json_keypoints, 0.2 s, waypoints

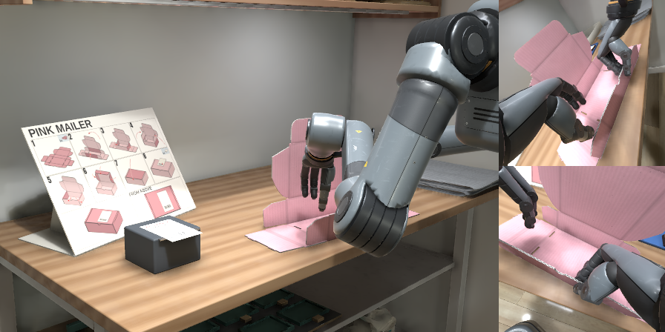R 485 12 847, -29 26 -92, 95 22 -23, 0, tips 17 32 122, 23 46 123, 6 47 123, -13 48 120. L 467 171 902, 11 -5 -99, -89 44 -12, 47, tips 16 -15 124, 26 -78 125, 6 -79 124, -15 -79 121. Base. Camera -636 923 1292, 87 -44 -23, -45 -89 1
{"right": {"points": [519.3, -19.3, 958.1, 475.5, 9.6, 849.7, 494.5, 13.9, 845.1], "thumb": [17.1, 32.1, 122.3], "index": [23.4, 45.6, 123.3], "middle": [5.6, 47.4, 123.4], "ring": [-12.6, 47.8, 120.1]}, "left": {"points": [453.2, 177.3, 1021.5, 437.0, 185.7, 898.2, 496.7, 156.3, 906.6], "thumb": [16.4, -15.2, 123.7], "index": [26.4, -78.3, 124.8], "middle": [5.6, -79.0, 124.4], "ring": [-15.5, -79.4, 120.8]}, "base": [0.0, 0.0, 0.000]}

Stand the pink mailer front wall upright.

{"right": {"points": [517.2, -19.8, 945.0, 471.8, 7.6, 836.9, 490.7, 12.0, 831.9], "thumb": [20.5, 60.0, 110.6], "index": [22.1, 30.0, 115.2], "middle": [5.6, 40.4, 119.2], "ring": [-12.7, 46.5, 119.4]}, "left": {"points": [440.2, 187.2, 1021.1, 425.3, 192.1, 897.5, 488.2, 170.4, 907.3], "thumb": [16.5, -14.8, 123.7], "index": [26.2, -78.6, 124.8], "middle": [5.6, -79.2, 124.4], "ring": [-15.8, -78.7, 120.8]}}
